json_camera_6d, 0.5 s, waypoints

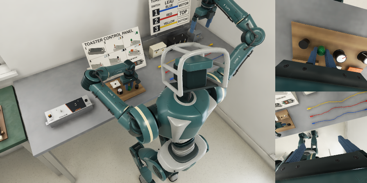R 354 -364 1050, -4 62 78, 86 -38 34, 110. L -60 -28 1277, -4 61 79, -86 38 -33, 26. Base. Camera 1016, 4 -62 -78
{"right": {"position": [0.354, -0.364, 1.050], "rotation": [-0.511, -0.686, 0.518, 0.859, -0.382, 0.341], "gripper": 0.110}, "left": {"position": [-0.060, -0.028, 1.277], "rotation": [0.504, 0.694, -0.514, -0.863, 0.379, -0.335], "gripper": 0.026}, "base": [0.000, 0.000, 0.000]}

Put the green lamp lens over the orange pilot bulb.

{"right": {"position": [0.354, -0.364, 1.050], "rotation": [-0.511, -0.686, 0.518, 0.859, -0.382, 0.341], "gripper": 0.110}, "left": {"position": [-0.070, -0.062, 1.222], "rotation": [0.593, 0.651, -0.474, -0.804, 0.451, -0.387], "gripper": 0.000}, "base": [0.000, -0.001, 0.000]}
